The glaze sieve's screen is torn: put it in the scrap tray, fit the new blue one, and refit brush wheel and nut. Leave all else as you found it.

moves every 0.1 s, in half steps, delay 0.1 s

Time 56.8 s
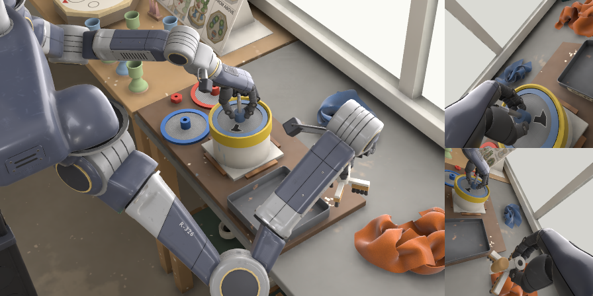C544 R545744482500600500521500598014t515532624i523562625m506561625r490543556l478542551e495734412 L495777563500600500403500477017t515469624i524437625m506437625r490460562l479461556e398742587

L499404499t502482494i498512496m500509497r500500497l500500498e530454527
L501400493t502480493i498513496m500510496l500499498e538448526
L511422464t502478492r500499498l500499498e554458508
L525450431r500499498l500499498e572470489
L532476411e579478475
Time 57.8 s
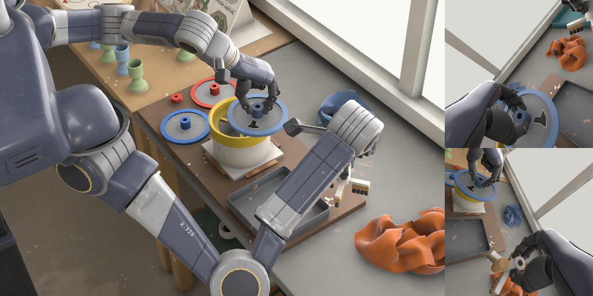C544 R545744482500600500521500598014t515532624i523562625m506561625r490543556l478542551e495733412 L508752531499600500403500477016t515469624i524438625m506437625r490459556l478458551e432726578

L526554424
L521576441
L511592464
L502600483e485538481
L498600496e481536488
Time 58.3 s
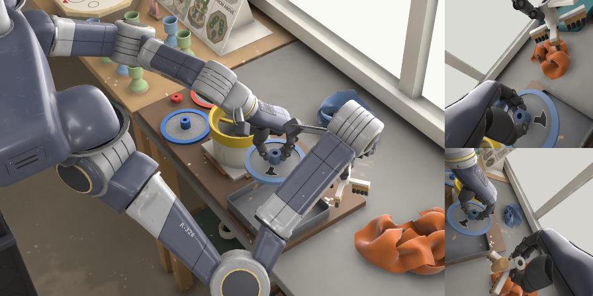C544 R545744482500600500521500598014t515532624i523562625m506561625r490543556l478542551e495733412 L514769515499600500403499477016t515469624i524438625m506437625r490457556l478458551e437731568

L497592500e480534490
L496572502e484526491
L497548500e490516493
L497522500
L497504500
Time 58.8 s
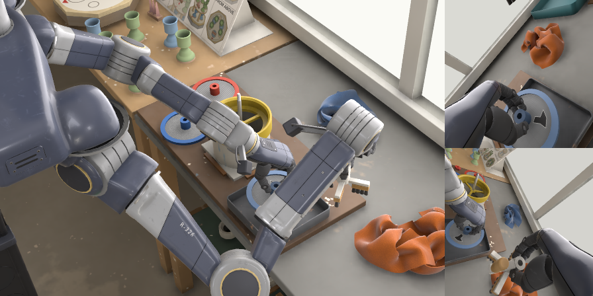C544 R545744482500600500521500598014t515532624i523562625m506561625r490543556l478542551e495734412 L514791514499600500403500477016t515469624i524438625m506437625r490457556l478458551e433739565

hold
hold
hold
L499516501
L501534501
L500542500t504478492
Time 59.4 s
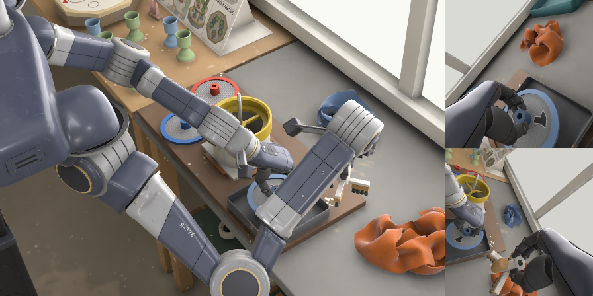C544 R545744482500600500521500598014t515532624i523562625m506561625r490543556l478542551e495734412 L515796514500600500403500477016t515469624i524438625m506437625r490457556l478458551e432740564

L497538500
L497530500
L497520500
L496510502
L497502500
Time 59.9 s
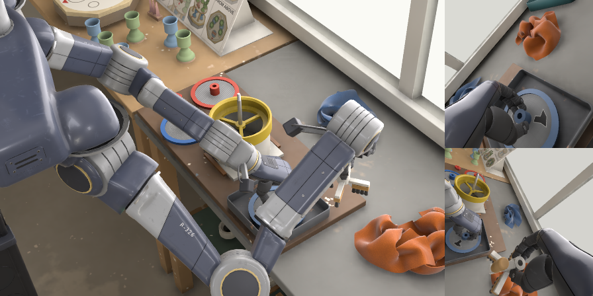C544 R545744482500600500521500598014t515532624i523562625m506561625r490543556l478542551e495734412 L515804514500600500403500477016t516469624i524438625m506437625r490457556l478458551e431743562

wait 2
Lt501489497i499506498m500505498
Lt500499500i500501500m500501500
Rt501521492m500491496 Lt500501500i500499500m500498500
Lt500502500i500497500m500497500
Lt500502500
hold
L497486500t500504500i500495500m500496500r500501502l500501501e503490506
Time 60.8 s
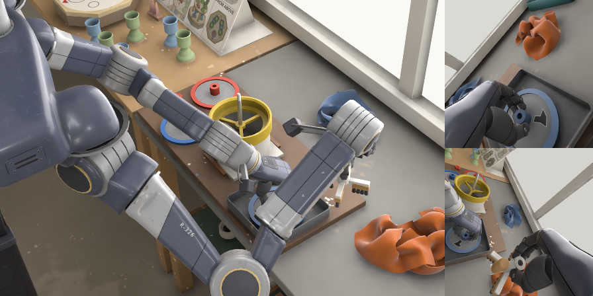C544 R545744482500600500521500598014t514532624i523562625m506561625r490543556l478542551e495734412 L515804514500600500403500477023t515472624i525435625m506434625r490457556l478458551e431743562

L496462502i499496500r500504503l501502505e506484511
L490436502r500501505l500501504e505482518
L480414504i499499500r500501504l501502504e504480525
L471404511r500499505l500501504e499480531
L460406523r500501505l501501504e489482539
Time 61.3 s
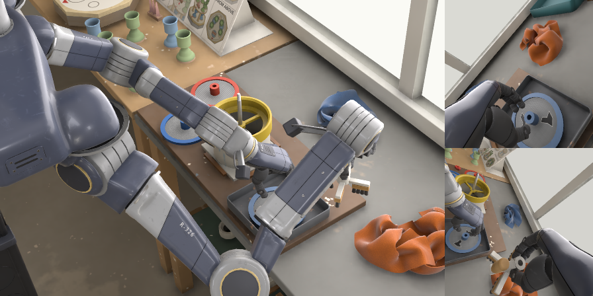C544 R545744482500600500521500598014t514532624i523562625m506561625r490543556l478542551e495734412 L513791514500600500403500477030t515476624i524431625m506430625r490459560l478460555e432739566

L448422542e471488547
L435448563r500500502e448500555
L430472577r500500501l500500501e427510558
L428488583e414512554
L429496584e406510550
